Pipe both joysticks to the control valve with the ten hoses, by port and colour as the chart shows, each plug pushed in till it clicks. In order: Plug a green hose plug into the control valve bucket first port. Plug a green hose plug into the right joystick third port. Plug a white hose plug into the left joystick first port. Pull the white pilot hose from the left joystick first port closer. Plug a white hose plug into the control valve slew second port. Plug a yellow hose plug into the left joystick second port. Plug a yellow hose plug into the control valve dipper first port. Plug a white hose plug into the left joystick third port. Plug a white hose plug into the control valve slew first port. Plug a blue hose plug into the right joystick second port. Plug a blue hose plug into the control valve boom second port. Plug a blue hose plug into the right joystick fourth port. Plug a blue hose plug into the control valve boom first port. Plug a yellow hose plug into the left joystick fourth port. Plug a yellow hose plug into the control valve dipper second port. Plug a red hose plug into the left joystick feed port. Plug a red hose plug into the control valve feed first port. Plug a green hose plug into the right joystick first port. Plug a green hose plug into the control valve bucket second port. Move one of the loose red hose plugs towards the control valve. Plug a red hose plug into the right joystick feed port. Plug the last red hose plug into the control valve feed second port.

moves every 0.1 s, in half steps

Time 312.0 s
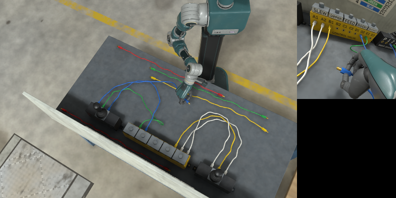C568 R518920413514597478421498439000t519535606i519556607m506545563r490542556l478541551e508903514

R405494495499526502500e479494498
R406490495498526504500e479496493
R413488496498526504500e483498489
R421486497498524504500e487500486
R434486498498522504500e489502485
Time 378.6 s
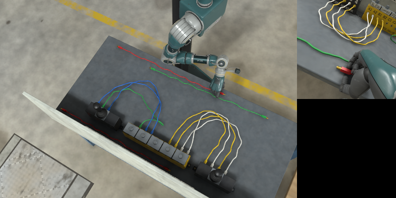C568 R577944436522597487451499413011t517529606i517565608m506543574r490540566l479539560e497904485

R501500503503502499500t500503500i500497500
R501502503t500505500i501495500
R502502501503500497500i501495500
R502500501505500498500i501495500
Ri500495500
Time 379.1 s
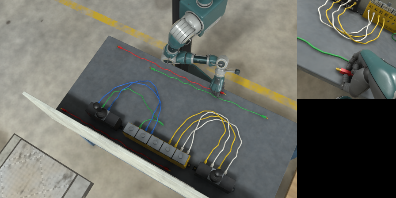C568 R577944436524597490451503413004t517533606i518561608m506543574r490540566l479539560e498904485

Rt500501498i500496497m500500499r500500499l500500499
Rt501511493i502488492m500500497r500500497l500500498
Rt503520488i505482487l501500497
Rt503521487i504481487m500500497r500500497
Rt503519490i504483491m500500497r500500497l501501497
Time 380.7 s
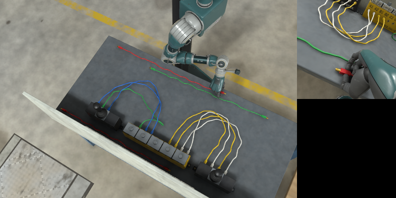C568 R577944436524597490450503413003t518533607i520559608m506544565r490540558l478540553e498904485

Rt500497500i500502500
Rt500496500i500503500
hold
Rt500500499i499502500m500500501r500500501l501500501
Rt500501500i499502500m500500505r500500503l500500503
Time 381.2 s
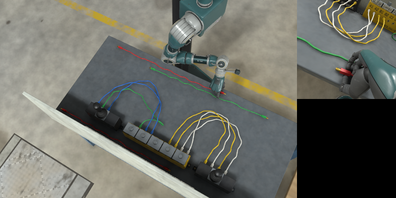C568 R577944436524597490450503413009t518529606i519562608m506544566r490540559l479539554e498904485

R500498500m500500506r500500504l500500503
Ri499501500m500500506r500500502l500500503
R501498503m500500504r500500502l500500503
Rr500500502
hold
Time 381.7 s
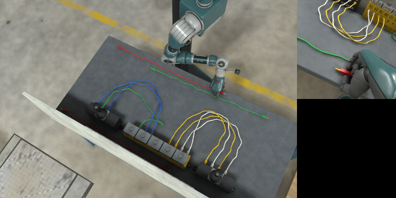C568 R577943436524597490450503413008t518530606i518563608m506543574r490540563l478539558e498904485

Rt500503500i500497500m500500501r500501503l501500502
Rt500505500i500495500
hold
Rt500503500i501495500
R500502500t500502498i501496498l500500499
Rt501512493i502488493m500500497r500500498l500500497
Rt503520487i504481486r500500497
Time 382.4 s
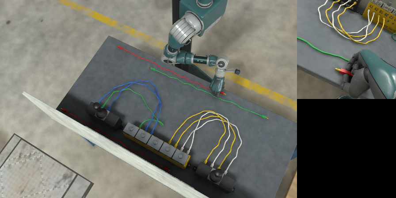C568 R577944436524597490450503413002t518534606i518558607m507543574r490541565l479539559e498904485

Rt503522486i505480486m500500497l501500497
Rt503523486i505479486m500500497r500500497l501501498
Rm500500497r500500497l501501498
Rm500500497l500500498
Ri505478485m500500497r499500497l500500498
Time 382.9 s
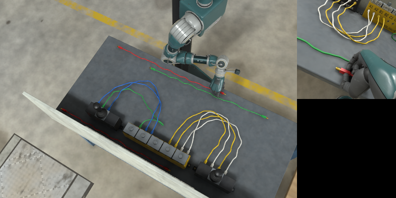C568 R577943436524597490450503413001t518535606i518558607m507543569r491541561l479540555e498904485

hold
Rt502522485m500500497r500501497l500501498
hold
hold
Rm500501498r499501498l500501498
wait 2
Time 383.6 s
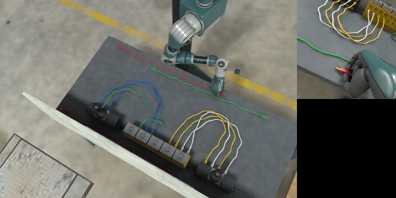C568 R577943436524597490450503413001t518535606i518558608m507544563r490542556l478542551e498904485

R501496503
R502486501
R500470500500504500500
R498454495498508499500
R491442485497512501500
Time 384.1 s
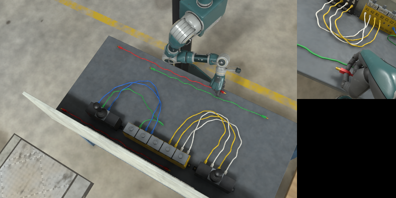C568 R576936435524597489447503415001t518536606i518558608m507544563r490542556l478542551e499904486

R481434473497516501500e520506489
R467438454497516501500e512506477
R456448434499516502500e504506469
R448462424499516502500e500504465
R445474418499516502500e495504461
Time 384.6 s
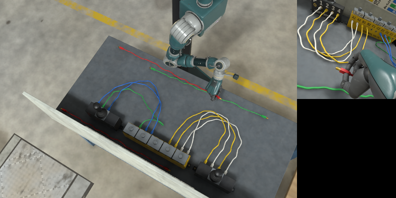C568 R565923419521597484435502424001t518536606i518558608m507544563r490542556l478542551e502906481

R444484418497516503500e491502459
R444488418497516503500e491502459
R442492417497516501500e491500459
R443494415497516501500e492498458
R443494415497516503500i505478483m500501499r500501500e493498456
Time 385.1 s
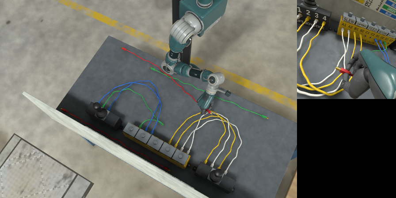C568 R550921395517597480425499434001t518536606i518558608m507544563r490542556l478542551e500906470

R442494417498516504500e493496454
R442492417499516502500e496496453
R444488418497516501500e497494451
R448486424497516503500e499494450
R453486432498516504500e502494453
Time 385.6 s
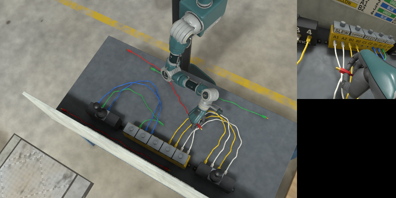C568 R535919373512597477416497445001t518536606i519558608m507545562r490543556l478542551e499905457

R460490446499514502500e501494461
R470492459497510501500
R483492480497506501500
R495496496
hold
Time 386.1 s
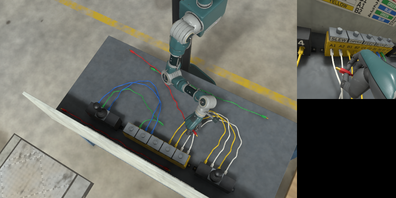C568 R530917365509597476413496451001t518536606i519558608m507545562r490543556l478542551e500903450

hold
hold
hold
R500498504
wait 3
B502501499
B507504498
B515509495
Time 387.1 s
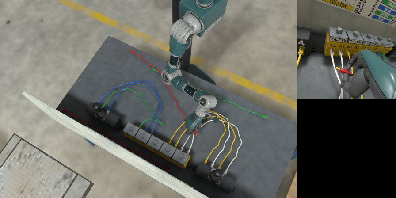C568 R530917365509597476413496451001t518536606i519558608m507545562r490543556l478542551e501904450

B523514492
B531518489
B538522487
Rt502521486i505478482 B544525485
B549528484
